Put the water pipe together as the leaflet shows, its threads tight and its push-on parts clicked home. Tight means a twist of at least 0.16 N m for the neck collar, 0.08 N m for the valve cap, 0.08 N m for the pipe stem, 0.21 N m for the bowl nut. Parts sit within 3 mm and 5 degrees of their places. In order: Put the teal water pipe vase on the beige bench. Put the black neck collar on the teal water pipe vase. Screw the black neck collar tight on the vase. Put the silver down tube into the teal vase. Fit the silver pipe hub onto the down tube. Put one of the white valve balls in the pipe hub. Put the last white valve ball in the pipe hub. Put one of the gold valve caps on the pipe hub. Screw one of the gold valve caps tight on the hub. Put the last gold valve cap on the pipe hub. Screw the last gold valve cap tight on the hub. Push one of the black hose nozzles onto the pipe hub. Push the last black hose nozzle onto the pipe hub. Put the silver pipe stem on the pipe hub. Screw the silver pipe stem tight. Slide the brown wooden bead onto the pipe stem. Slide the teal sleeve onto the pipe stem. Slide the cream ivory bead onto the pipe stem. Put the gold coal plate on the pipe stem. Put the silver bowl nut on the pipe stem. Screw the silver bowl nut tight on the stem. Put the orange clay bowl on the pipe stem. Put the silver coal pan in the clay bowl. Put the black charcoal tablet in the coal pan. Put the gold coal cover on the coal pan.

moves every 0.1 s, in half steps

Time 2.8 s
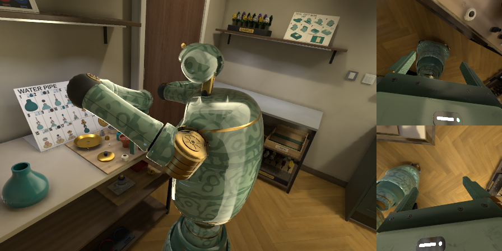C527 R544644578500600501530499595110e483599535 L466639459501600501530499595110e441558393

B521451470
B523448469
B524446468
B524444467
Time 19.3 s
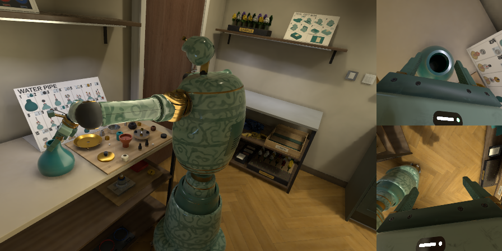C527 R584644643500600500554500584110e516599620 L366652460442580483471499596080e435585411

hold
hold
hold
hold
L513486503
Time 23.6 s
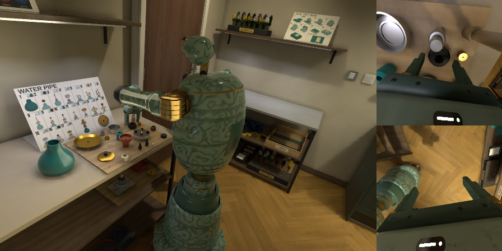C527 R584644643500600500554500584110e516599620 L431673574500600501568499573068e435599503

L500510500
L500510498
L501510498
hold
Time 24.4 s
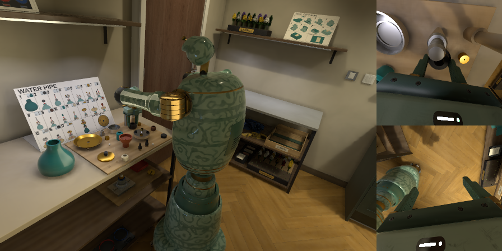C527 R584644643500600500554500584110e516599620 L431676574500600501568499573047e436601504

L502500500500500500490
L502500500500500500490
L502500500500500500490
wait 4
L500480498500498500500e495480497
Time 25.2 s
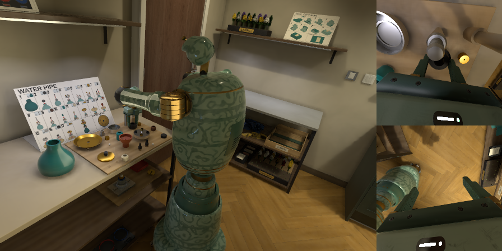C527 R584644643500600500554500584110e516599620 L432675574501600501568499574047e436601504

L499462494500492500500
L496458474500480500500
L493460450500472500500
L489460426500466500500
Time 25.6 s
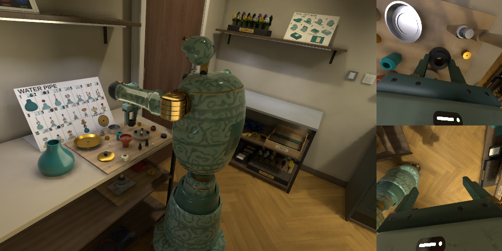C527 R584644643500600500554500584110e516599620 L430666567499600502555499584047e431593498

L487462410500464498500
L487462402500464498500
L485460401498462499500
L480460404498462499500
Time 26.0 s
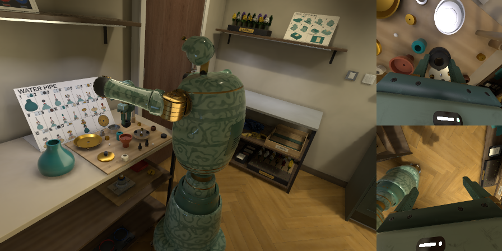C527 R584644643500600500554500584110e516599620 L427658546499600502529498596047e422583478

L474460406498462499500
L468460407498464499500
L463458410500464498500
L455458412500462500500
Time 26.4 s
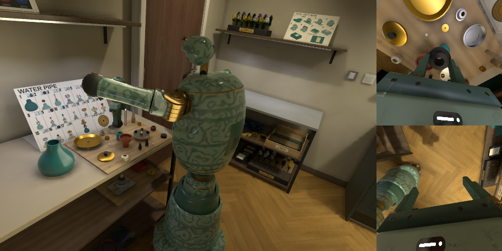C527 R584644643500600500554500584110e516599620 L419649526500600502502498600047e420576457

L450460418498462500500
L445462421498464499500
L439462423500464498500
L437466421500462500500
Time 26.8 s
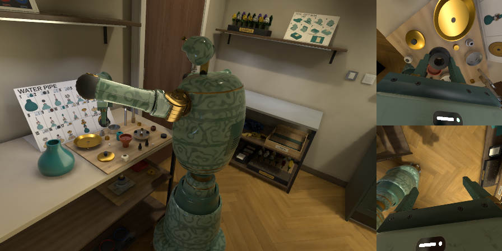C527 R584644643500600500554500584110e516599620 L406641509500600502474498597047e423572441

L436470419498462500500
L436476419498462500500
L436482419498462500500
L436488417500464500500
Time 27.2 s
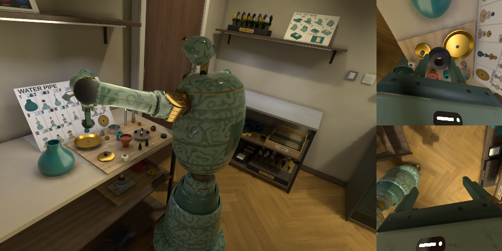C527 R584644643500600500554500584110e516599620 L392636491500600501448499585047e426572428

L435492415500464500500
L435496415498462500500
L436498417499462502500e510502481
L439500421499464502500
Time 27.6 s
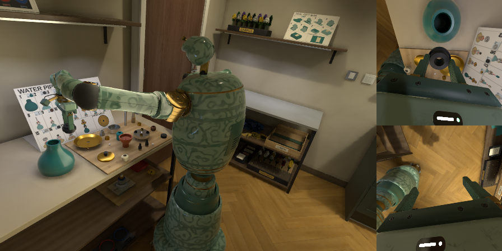C527 R584644643500600500554500584110e516599620 L378635473500600501426499567047e429573422

L443500424500464500500
L453504438500466500500
L465506453499472502500
L479514472499482502500
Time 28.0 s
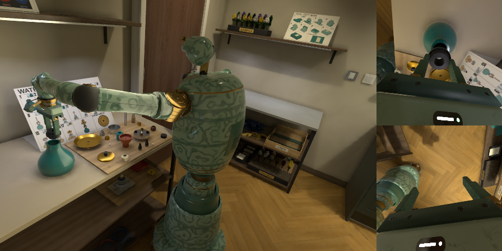C527 R584644643500600500554500584110e516599620 L368637461499600501412499548047e429575420

L491520488e498516500
L497514497e500514498
Le500508498
L502498500
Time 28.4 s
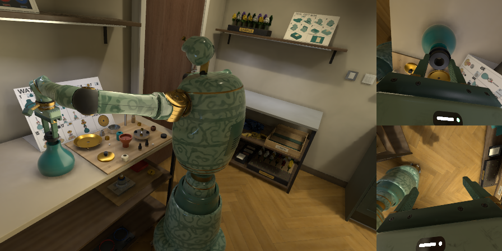C527 R584644643500600500554500584110e516599620 L368639460499600501412499547047e429577420

hold
hold
L500502500
L500506500500500498500
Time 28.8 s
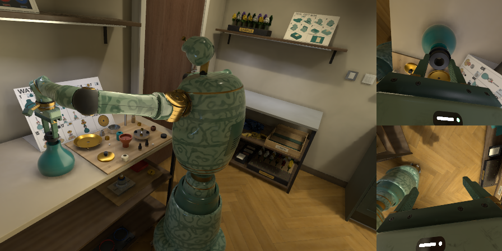C527 R584644643500600500554500584110e516599620 L368640460499600501412499547047e429577420

L502508501
L502508501
L502508500
L502506500
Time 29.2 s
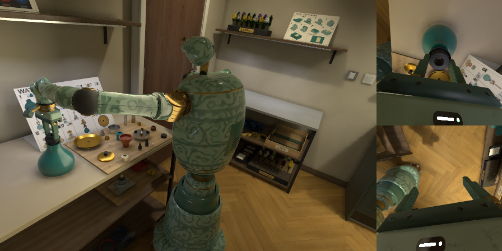C527 R584644643500600500554500584110e516599620 L368642460500600501412499547047e429578421

L500508500
L500508500
L502508500
L501508498
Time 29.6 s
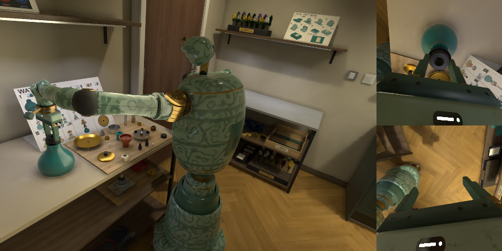C527 R584644643500600500554500584110e516599620 L368644460500600501412499547047e429579421

L502498500
hold
hold
hold
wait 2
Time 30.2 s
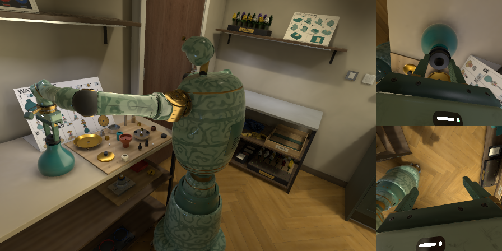C527 R584644643500600500554500584110e516599620 L368644460500600501412499547047e429579421

L500500498498514500500
L500500498498536500500
L500500498500564500500
L500502498500588500500
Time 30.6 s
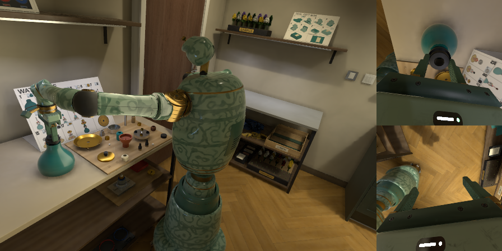C527 R584644643500600500554500584110e516599620 L368644460500600501428499569047e429580421

L500502498500600500500
L500502498500604500500
L500502498500602500500
L500502498500604500500e503502497
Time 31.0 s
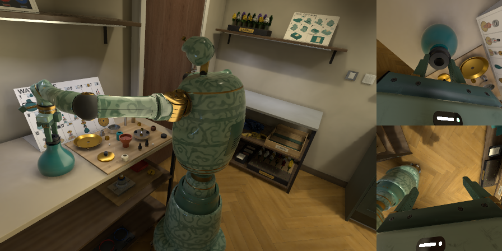C527 R584644643500600500554500584110e516599620 L368644460500600501497499600047e429583420

L500502498500604500500
L500502498500602500500
L500502498500602500500
L500502498500602500500
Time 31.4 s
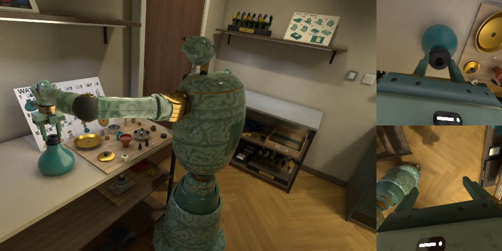C527 R584644643500600500554500584110e516599620 L368644461500600501569499572047e429584420

L500502498500602500500
L500502498500604500500
L500502498500604500500
L500502498500602500500e500504500
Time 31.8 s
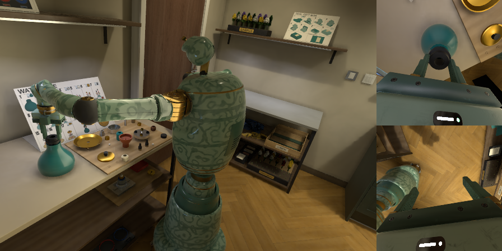C527 R584644643500600500554500584110e516599620 L368644461500600501600500502047e429586420

L500502498500602500500
L500502498500602500500
L500500498500602500500
L500500498500602500500
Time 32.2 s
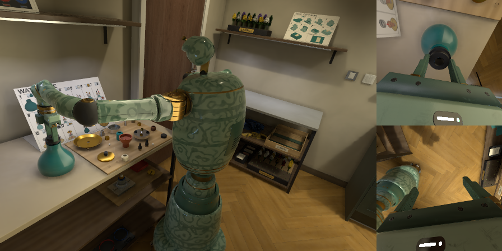C527 R584644643500600500554500584110e516599620 L368644460500600501572501431047e429588420

L500500498500602500500
L500500498500602500500e500502500
L498500499500604500500
L498500499500604500500
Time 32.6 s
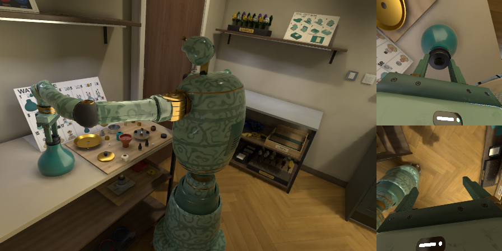C527 R584644643500600500554500584110e516599620 L368644460500600501502501400047e429589420

L500500498499602502500
L500500498499594502500
L498500499500558500500
L498500499500520500500
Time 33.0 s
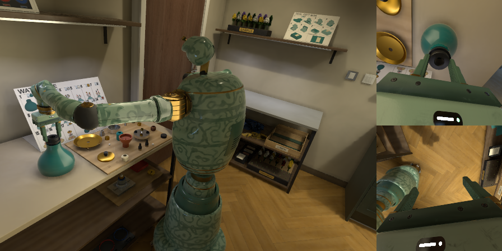C527 R584644643500600500554500584110e516599620 L368644460500600501442501419047e429591420

hold
hold
L500500500500500500500
hold
hold
hold
L500500500500500500500
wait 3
L500500500500500500521
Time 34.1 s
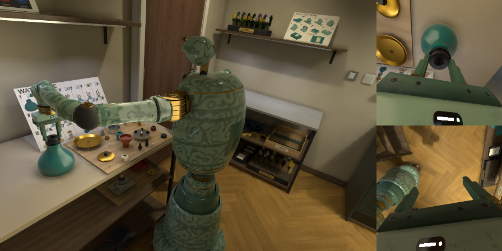C527 R584644643500600500554500584110e516599620 L368645460500600501440501420047e429591420

hold
hold
hold
hold
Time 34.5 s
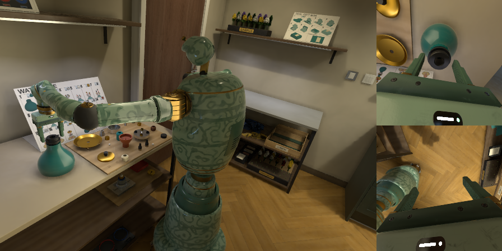C527 R584644643500600500554500584110e516599620 L368645460500600501440501420068e429591420

L500498500500472500500
L500498498500430500500
L500500498500404500500
L501500498500398500500
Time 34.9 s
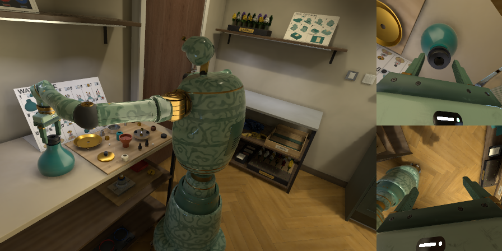C527 R584644643500600500554500584110e516599620 L368645460500600501490501400068e429591420

L502498500500400500500
L500498500500398500500
L500500500500398500500e500488500
L502498500500398500500
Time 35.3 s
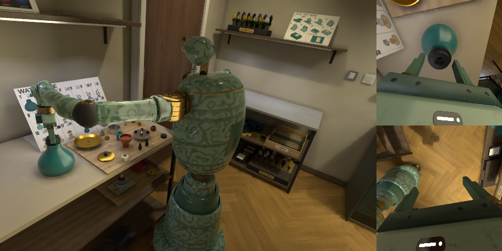C527 R584644643500600500554500584110e516599620 L368645460500600501563501423068e429589420

L502498500500398500500
L502500500500400500500
L500498500500400500500
L500498500500400500500
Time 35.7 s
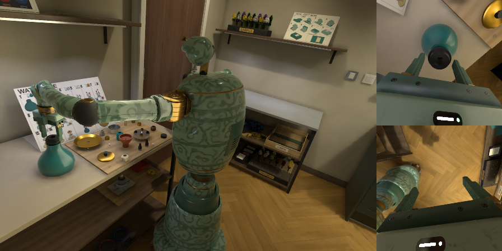C527 R584644643500600500554500584110e516599620 L368644460499600501599501489068e429587419

L502498500500398500500e499484502
L502500500500398500500
L502498500500398500500
L502500500502400500500
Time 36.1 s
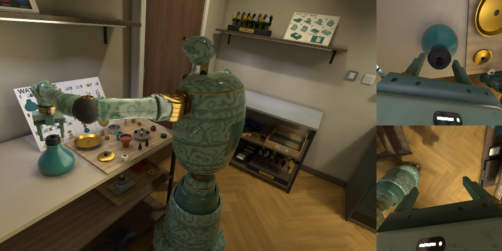C527 R584644643500600500554500584110e516599620 L368644460500600501578500562068e429585420

L500498500502400500500
L502498500500398500500
L502498500500398500500
L500500500500398500500
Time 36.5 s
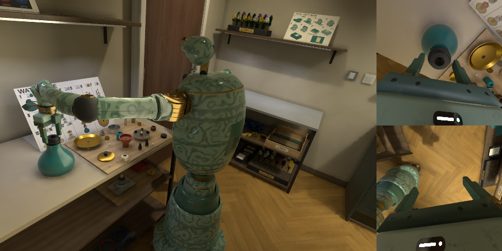C527 R584644643500600500554500584110e516599620 L368644460500600501512499599068e429584420

L500500500500400500500e500488502
L501500498500398500500
L502498500500398500500
L502498500502400500500
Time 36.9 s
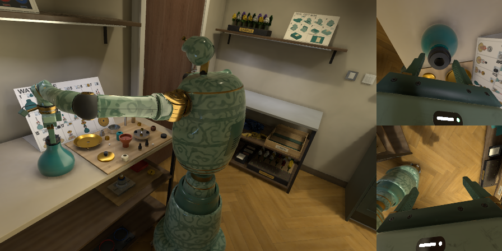C527 R584644643500600500554500584110e516599620 L368644460500600501439499579068e429582420

L500500500502400500500
L500498500500398500500e499484504
L500498500500426500500
L502498500500468500500
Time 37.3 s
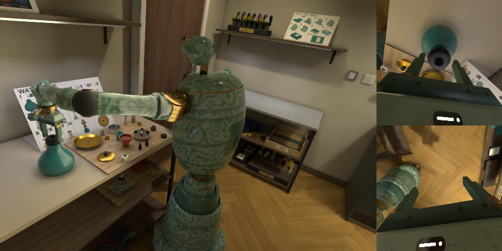C527 R584644643500600500554500584110e516599620 L368644460500600501404500528068e429579421

hold
L500500500500500500460
L500498500500500500460
L502498500500500500460
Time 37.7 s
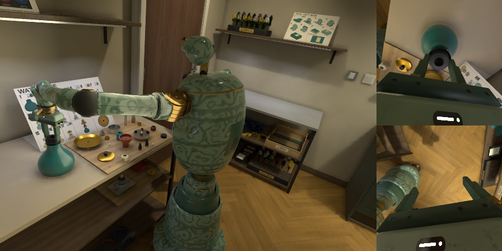C527 R584644643500600500554500584110e516599620 L368644460500600501404500527047e429579421

L502498500500502500490
L502498500500502500490
L500498500500510500490
L500500500500524500500
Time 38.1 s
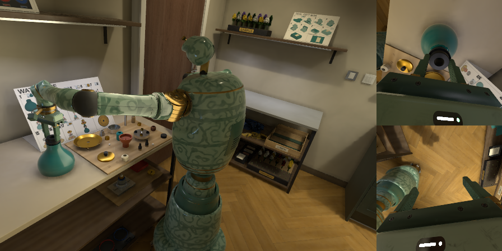C527 R584644643500600500554500584110e516599620 L368644460500600501406500533047e429580421

L502500500500550502500
L502500500500580500500
L500500500500598500500
L500500500500602502500
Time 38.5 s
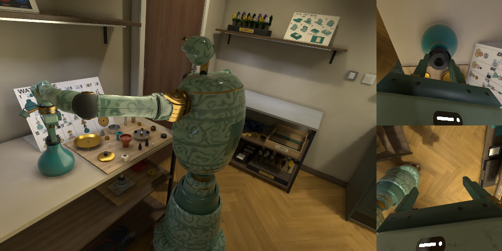C527 R584644643500600500554500584110e516599620 L368645460500600501442499582047e429581420

L502500500500602500500
L502500500500602500500
L502500500500602500500e501504498
L502500500500600500500
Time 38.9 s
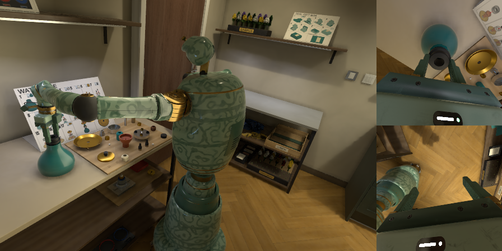C527 R584644643500600500554500584110e516599620 L368645460500600501517499599047e429583420

L501500498500600500500
L501500498500602500500
L500500498500602500500
L500500498500602500500
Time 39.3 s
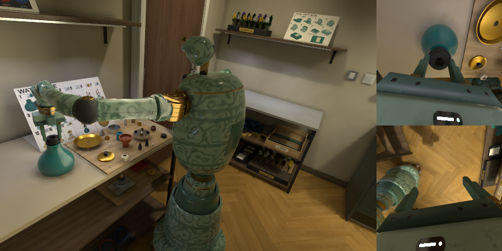C527 R584644643500600500554500584110e516599620 L368645461500600501581500559047e429586420

L500500498500602500500e500502500
L500500498500602500500
L500500498500600500500
L500500498500600500500
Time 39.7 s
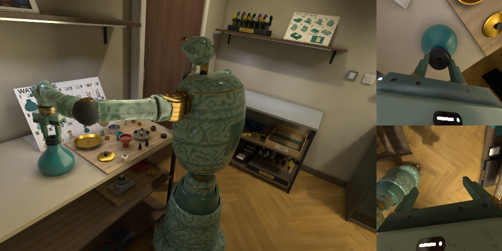C527 R584644643500600500554500584110e516599620 L368645461500600501599500485047e429587420

L500500498500602500500
L500500498500602500500
L500500498500602500500
L500500498500600500500e500502500
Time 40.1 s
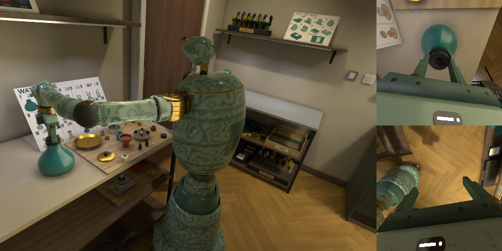C527 R584644643500600500554500584110e516599620 L368645460500600501560501420047e429589420

L500500498500602500500
L498500499500602500500
L498500499500600500500
L500500498500600502500
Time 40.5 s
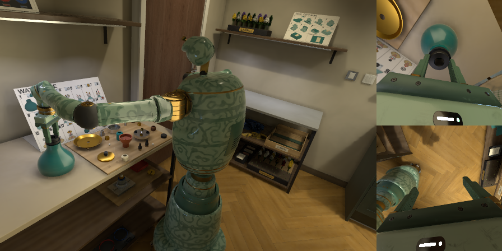C527 R584644643500600500554500584110e516599620 L368645460500600501487501401047e429591420

L500500500500602502500
L498498499498602500500
L498498500500574500500
L498498500500532500500
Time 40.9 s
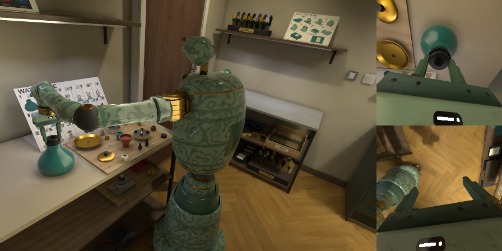C527 R584644643500600500554500584110e516599620 L368645460500600501431501427047e429593420

Le500492500
hold
hold
L500500500500500500500
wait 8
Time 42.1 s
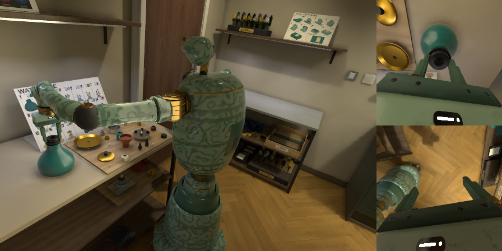C527 R584644643500600500554500584110e516599620 L368645460500600501430501428047e429592420

L500500500500500500521
hold
hold
hold
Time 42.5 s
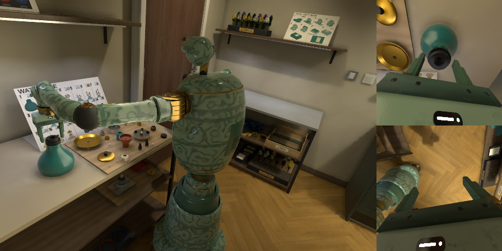C527 R584644643500600500554500584110e516599620 L368645460500600501430501428068e429592420

L502498500500486500500
L500498500500446502500
L500498500500410502500
L500498500500398500500
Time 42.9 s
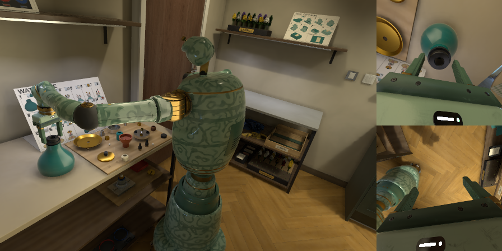C527 R584644643500600500554500584110e516599620 L368645460499600501471501404068e429591419

L502498500500396500500
L502498500500396500500
L500498498500396500500e500488500
L500500500500396500500
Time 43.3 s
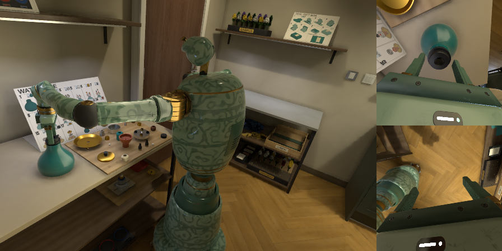C527 R584644643500600500554500584110e516599620 L368645460500600501548501413068e429589419

L500498500500396500500
L502498500500396500500
L502498500500396500500
L502498500502396500500
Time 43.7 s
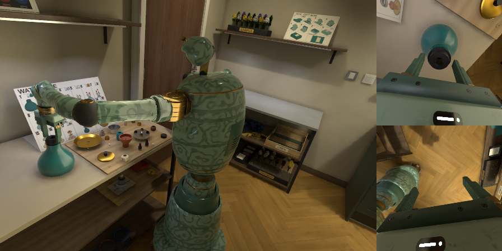C527 R584644643500600500554500584110e516599620 L368645460500600501596501473068e429588420

L502498500502396500500e500486500
L502500500500396500500
L500498500500396500500
L500500500500394500500
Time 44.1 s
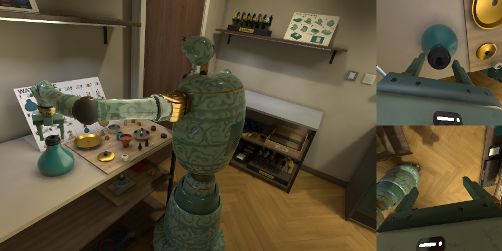C527 R584644643500600500554500584110e516599620 L368645460499600501586500551068e429586420

L500500500500396500500
L502498500500396500500
L502498500500396500500e499488502
L502500500502396500500
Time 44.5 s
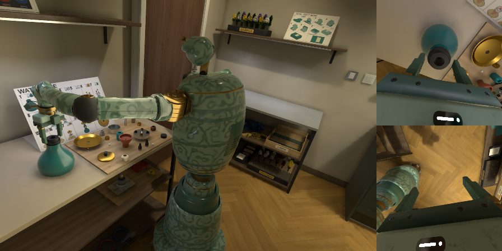C527 R584644643500600500554500584110e516599620 L368645460499600501523500597068e429584420

L500498500502396500500
L501498498500396500500
L501500498500396500500
L502500500500396500500e500484502
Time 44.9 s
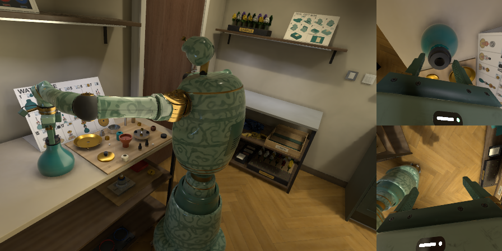C527 R584644643500600500554500584110e516599620 L368645460500600501446499584068e429583420

L500498500500396500500
L500498500500396500500
L502500500500410500500
L500498500500450500500
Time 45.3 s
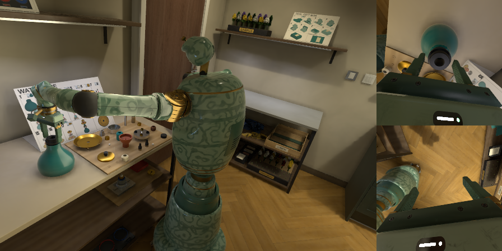C527 R584644643500600500554500584110e516599620 L368645460500600501405500530068e429580421

L500498500500484500500
hold
L502500500500502500460
L502498500500502500460
